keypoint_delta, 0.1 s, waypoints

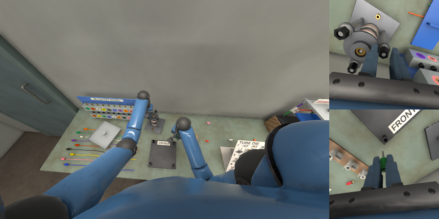R 89 726 295, -4 100 9, -81 -8 59, 13. L -133 729 472, 0 100 0, -100 0 -1, 26. Base. Camera 901, 0 81 59, 100 0 0

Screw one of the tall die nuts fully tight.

R500500501491499506511501491 L500500500520500500480500499 B500500500
